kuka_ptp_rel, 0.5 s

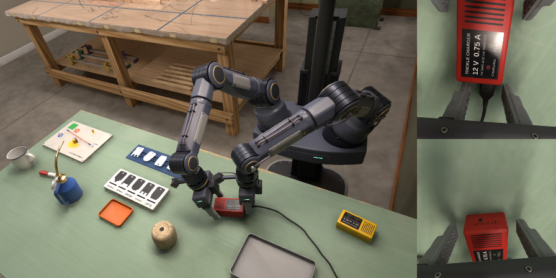R joints 10 46 6 66 -5 73 73, 573 -220 827, -9 35 -93, -97 -25 0, 80. L joints -33 66 6 53 -23 75 -30, 537 -122 826, 1 1 -100, -97 -26 -1, 42. Torso joints 397. Camera 1081 78 1667, -64 -37 -67, -39 91 -13

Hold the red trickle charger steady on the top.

R: PTP_REL {A1 0.13, A2 -2.10, A3 -0.39, A4 -11.52, A5 0.61, A6 13.55, A7 -1.44}
L: PTP_REL {A1 -0.08, A2 -7.85, A3 0.52, A4 0.98, A5 0.82, A6 6.67, A7 -1.73}
